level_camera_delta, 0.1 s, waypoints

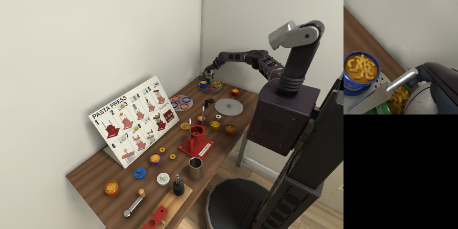R 225 689 1199, 0 100 0, -83 0 55, 44, tips 13 10 104, 20 68 105, 5 67 106, -9 35 47, -18 35 43. Base. Camera 739, -5 65 76, 100 8 0

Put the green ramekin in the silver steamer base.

R500507500500500500486t501519497i499491499m500488498r500500500l500500500 B500499500
